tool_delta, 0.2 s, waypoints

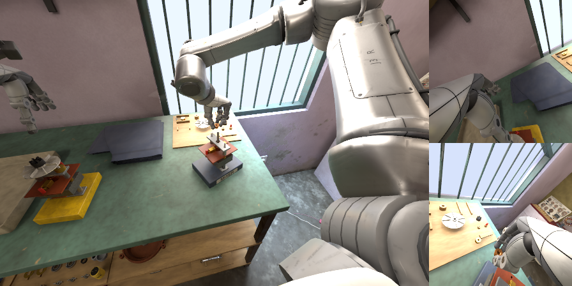R 6 345 510, 0 100 3, 71 -2 70, 14, tips 16 36 134, 25 66 135, 6 66 135, -11 46 61. L -445 221 364, 0 100 0, 46 0 -89, 104, tips 9 10 133, 25 -112 135, 6 -113 135, -11 -113 131. Base. Head -27 41. Camera 497, 0 65 76, 100 0 0

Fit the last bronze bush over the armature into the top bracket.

R470468466501498508486t500508497i500497499m500497499r500500500 L500500500500500500500 B500500500
